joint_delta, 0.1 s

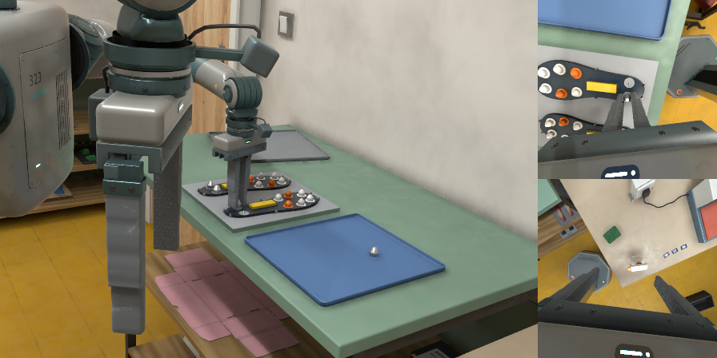R joints 4 125 3 122 -56 78 -152, 393 -455 321, 0 0 -100, 0 -100 0, 128. L joints 55 77 -68 133 -104 86 -164, 400 391 35, 0 0 -100, -63 -77 0, 17. Torso joints 721. Base. Camera 503 -920 595, -2 93 -36, 100 5 7

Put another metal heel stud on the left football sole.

R500500500500500500500500 L499500498499499498496483 B500500500
